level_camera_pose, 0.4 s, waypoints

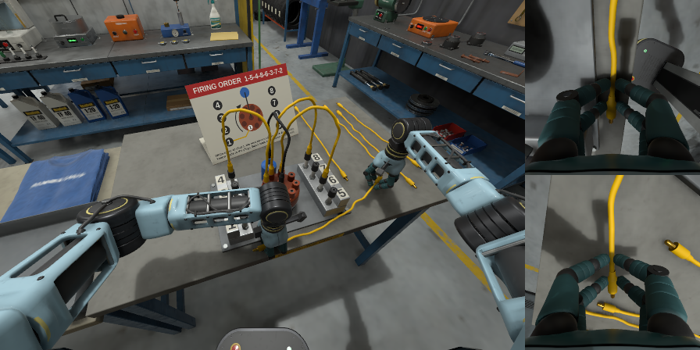R 399 552 448, 0 100 0, -71 0 71, 3, tips 19 -11 129, 19 9 129, -19 12 130, -19 -13 130. L 26 576 236, 1 100 1, 33 1 -94, 4, tips 19 10 130, 19 -10 130, -19 -14 130, -19 12 130. Base. Head 0 49. Camera 592, 0 75 66, 100 0 0
R600638362500600500429500571003t500500500i500500500m500500500r500500500 L506644309501600501533501406004t500500500i500500500m500500500r500500500 B500500500 E500500

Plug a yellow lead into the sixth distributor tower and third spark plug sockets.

R600638362500600500429500571000t500521489i500470480m500466478r500535478 L506638309501600501533500406000t500493497i500511495m500514495r500487494
